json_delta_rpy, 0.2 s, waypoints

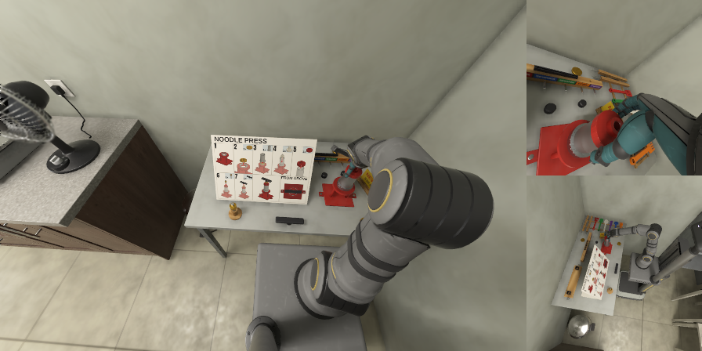R 447 -168 195, -1 0 -100, 64 -77 -1, 67, tips 13 -1 105, 17 79 106, 3 79 106. Base. Head 3 54. Camera 12 162 736, 59 3 -81, 5 -100 0

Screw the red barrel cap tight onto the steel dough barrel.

{"arm": {"position": {"x": 0.7, "y": -0.6, "z": -0.1}, "rotation": {"roll": -0.1, "pitch": -0.5, "yaw": 17.0}, "thumb": {"thumb_x": 0.1, "thumb_y": -0.7, "thumb_z": 0.0}, "index": {"index_x": -0.1, "index_y": -0.1, "index_z": 0.0}, "middle": {"middle_x": 0.0, "middle_y": 0.2, "middle_z": 0.0}}, "head": {"pan": -0.1, "tilt": -0.1}}
